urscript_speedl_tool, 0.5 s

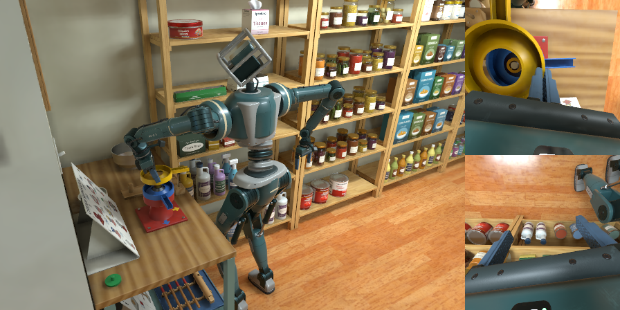R 429 995 1872, 0 100 -1, -72 0 -69, 110. L -309 743 1260, 33 94 10, 27 0 -96, 3. Base. Camera 1751, 0 45 89, 100 0 0

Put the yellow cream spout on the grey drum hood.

speedl(in_tool([0.000, 0.000, 0.000, 0.00, 0.00, 0.00]), a=5) # right
rq_move(0) # right
speedl(in_tool([-0.021, 0.013, 0.085, 0.03, -0.04, -0.04]), a=5) # left
rq_move(254) # left
set_base([0.000, 0.000, 0.000])
